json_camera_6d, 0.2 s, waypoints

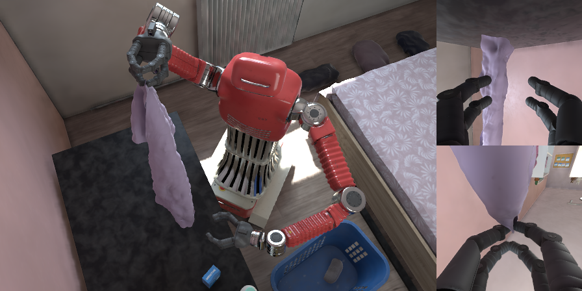R -168 -157 869, -9 73 -68, 100 9 -3, 0, tips 18 -1 147, 18 13 147, -18 5 148, -18 -5 148. L -16 306 1451, -94 -17 31, -30 84 -45, 56, tips 18 36 147, 18 -35 147, -18 -36 146, -18 35 147. Camera 2355, 2 -47 -88
{"right": {"position": [-0.168, -0.157, 0.869], "rotation": [-0.040, 0.681, 0.732, 0.995, 0.093, -0.032], "gripper": 0.000, "thumb": [0.018, -0.001, 0.147], "index": [0.018, 0.013, 0.147], "middle": [-0.018, 0.005, 0.148], "ring": [-0.018, -0.005, 0.148]}, "left": {"position": [-0.016, 0.306, 1.451], "rotation": [0.183, 0.517, 0.836, -0.301, 0.839, -0.453], "gripper": 0.056, "thumb": [0.018, 0.036, 0.147], "index": [0.018, -0.035, 0.147], "middle": [-0.018, -0.036, 0.146], "ring": [-0.018, 0.035, 0.147]}}

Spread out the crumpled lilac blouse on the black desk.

{"right": {"position": [-0.168, -0.158, 0.869], "rotation": [-0.040, 0.681, 0.731, 0.995, 0.093, -0.032], "gripper": 0.000, "thumb": [0.019, 0.025, 0.130], "index": [0.018, -0.025, 0.124], "middle": [-0.018, -0.035, 0.119], "ring": [-0.018, 0.035, 0.119]}, "left": {"position": [-0.016, 0.306, 1.451], "rotation": [0.183, 0.517, 0.836, -0.301, 0.839, -0.453], "gripper": 0.056, "thumb": [0.018, 0.036, 0.147], "index": [0.018, -0.036, 0.147], "middle": [-0.018, -0.036, 0.147], "ring": [-0.018, 0.036, 0.147]}}
